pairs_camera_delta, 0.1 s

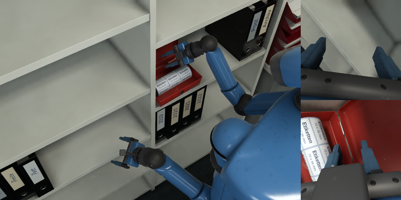R 75 -179 1616, -74 23 63, -34 -94 -6, 40. L -132 216 1515, -68 -3 74, 31 -92 25, 94. Camera 2214, -1 -61 -79

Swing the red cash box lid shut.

R: position x=-5 y=-10 z=-2 rotation rx=+8.0 ry=+2.5 rz=+3.7 | L: position x=+0 y=+0 z=+0
